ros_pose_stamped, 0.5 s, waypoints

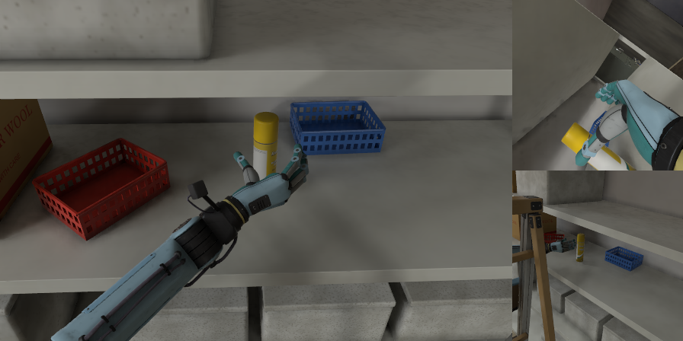R 216 -666 193, -24 -95 21, -94 28 21, 96, tips 17 -31 114, 21 91 126, 4 91 125, -12 91 122, -28 93 108. Camera 293 -22 617, -5 -81 -59, -100 5 1
pose: {position: {x: 0.2161, y: -0.6661, z: 0.1926}, orientation: {x: 0.438, y: -0.452, z: 0.408, w: 0.662}}
gripper: {position: 0.0960}
thumb: {thumb_x: 0.0170, thumb_y: -0.0313, thumb_z: 0.1139}
index: {index_x: 0.0213, index_y: 0.0907, index_z: 0.1257}
middle: {middle_x: 0.0040, middle_y: 0.0911, middle_z: 0.1252}
ring: {ring_x: -0.0124, ring_y: 0.0914, ring_z: 0.1216}
little: {little_x: -0.0276, little_y: 0.0928, little_z: 0.1079}

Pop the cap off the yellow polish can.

pose: {position: {x: 0.2075, y: -0.8138, z: 0.1728}, orientation: {x: 0.432, y: -0.436, z: 0.415, w: 0.672}}
thumb: {thumb_x: 0.0169, thumb_y: -0.0316, thumb_z: 0.1137}
index: {index_x: 0.0214, index_y: 0.0912, index_z: 0.1257}
middle: {middle_x: 0.0040, middle_y: 0.0910, middle_z: 0.1252}
little: {little_x: -0.0281, little_y: 0.0935, little_z: 0.1080}
